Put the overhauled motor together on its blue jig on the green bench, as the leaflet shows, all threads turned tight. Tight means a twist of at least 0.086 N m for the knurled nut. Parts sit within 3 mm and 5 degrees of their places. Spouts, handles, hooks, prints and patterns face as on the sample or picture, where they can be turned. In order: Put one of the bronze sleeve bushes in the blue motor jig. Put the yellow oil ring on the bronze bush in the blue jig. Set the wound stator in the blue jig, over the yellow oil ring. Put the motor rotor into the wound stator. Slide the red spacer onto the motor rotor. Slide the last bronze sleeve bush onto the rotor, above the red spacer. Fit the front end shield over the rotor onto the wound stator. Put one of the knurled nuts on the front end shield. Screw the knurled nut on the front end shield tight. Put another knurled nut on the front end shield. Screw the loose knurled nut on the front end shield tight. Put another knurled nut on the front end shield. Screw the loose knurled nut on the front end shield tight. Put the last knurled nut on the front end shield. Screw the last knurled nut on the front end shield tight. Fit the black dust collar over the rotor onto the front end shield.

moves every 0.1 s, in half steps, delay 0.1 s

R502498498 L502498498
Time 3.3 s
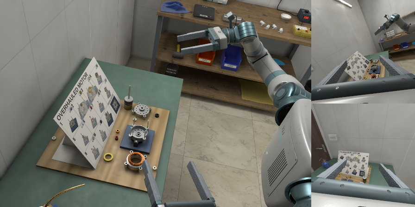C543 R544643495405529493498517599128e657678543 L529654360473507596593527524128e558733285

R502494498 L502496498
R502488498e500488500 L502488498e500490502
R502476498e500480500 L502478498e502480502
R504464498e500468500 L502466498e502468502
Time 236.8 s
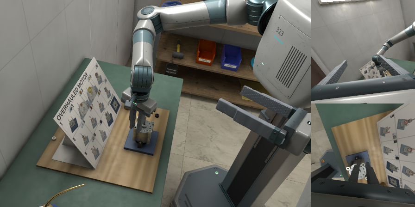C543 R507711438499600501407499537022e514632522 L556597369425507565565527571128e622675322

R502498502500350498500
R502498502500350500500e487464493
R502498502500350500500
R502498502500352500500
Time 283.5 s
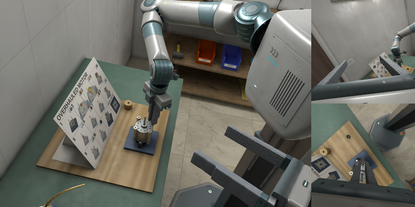C543 R525711450500600500534500406015e518628533 L539597334425507565565527571128e605675288

R504498500500650500500
R504498500500650500500
R504498498500650500500e510522501
R504498498500650500500
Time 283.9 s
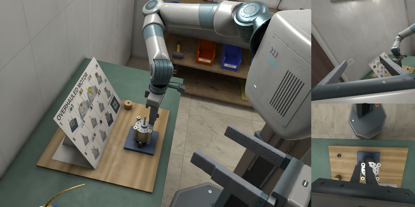C543 R525711450500600500449500414015e521632534 L539597334425507565565527571128e605675288

R504498498500650500500
R502498498500650500500
R502498498500650500500
R502498498500652502500
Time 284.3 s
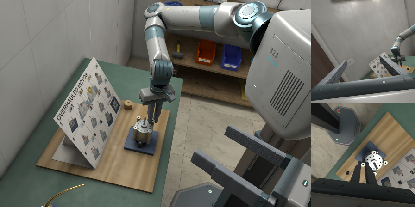C543 R525711450500600500401500484015e524637534 L539597334425507565565527571128e605675288

R502498498500652502500e512524499
R502498498500650502500
R502498498498650502500
R500498498500650502500
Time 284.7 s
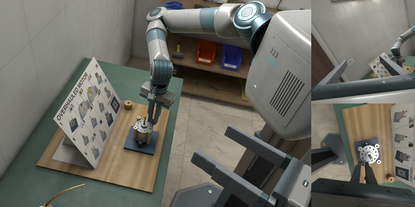C543 R525711450501600500425500567015e526641534 L539597334425507565565527571128e605675288

R500498498500650502500
R500498498500650502500
R500498498500650502500e518530496
R500498498500652502500
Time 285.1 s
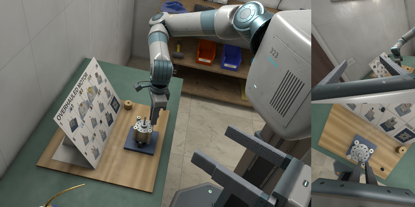C543 R525711450501600500504500600015e530647534 L539597334425507565565527571128e605675288

R500498500500650502500
R500498500500642502500
R500498500500602502500
hold
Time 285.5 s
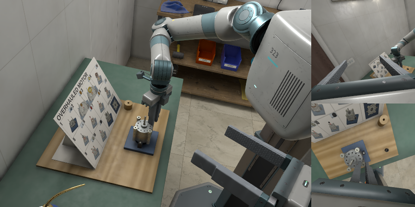C543 R525711449500600500578500562015e534652533 L539597334425507565565527571128e605675288

hold
R500498500500504500500
hold
hold
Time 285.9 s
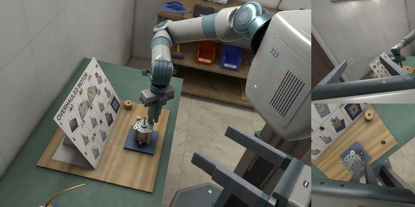C543 R525711449500600500587500550015e534653533 L539597334425507565565527571128e605675288

hold
R500498500500450500510
R500498500500402500507e478470504
R500498500500364500500
R500498500500352500500
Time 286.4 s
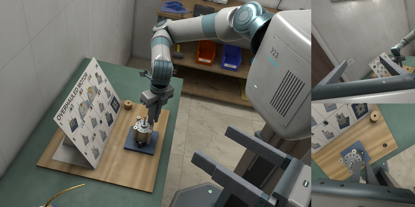C543 R525711450500600500566500575015e532649534 L539597334425507565565527571128e605675288

R502498502500348500500
R504498502500348500500
R504498502500350500500e476466502
R504498502500350500500
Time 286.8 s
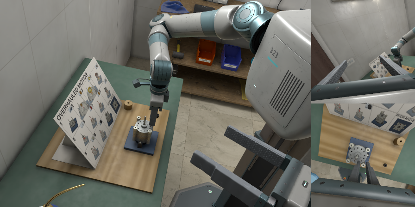C543 R525711449500600500484500599022e528644534 L539597334425507565565527571128e605675288

R502498500500350500500
R502498500500350500500
R502498500500350500500
R502498500500350500500e482470498
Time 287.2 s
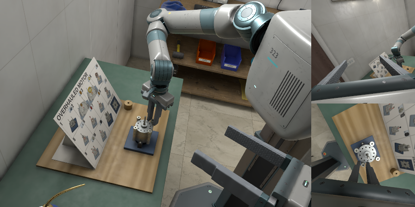C543 R525711450500600500414500550022e525639534 L539597334425507565565527571128e605675287

R502498500500350498500
R502498500500348498500
R502498500500350498500
R502498500500350500500
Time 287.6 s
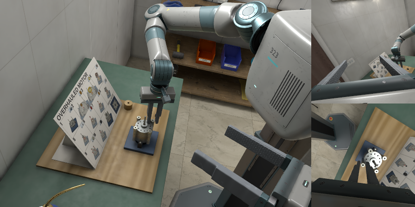C543 R525711449500600500406500465022e522635534 L539597334425507565565527571128e605675288

R502498502500350500500e482470496
R502498502500350500500
R502498502500350500500
R502498500500350500500
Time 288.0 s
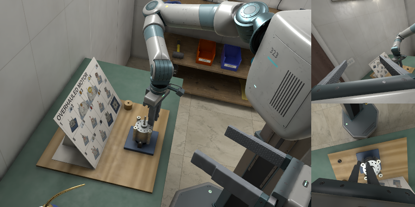C543 R525711450500600500468500405022e519630533 L539597334425507565565527571128e605675288

R502498500500350500500
R502498500500348500500
R502500500500348500500e483474492
R502498500500358500500
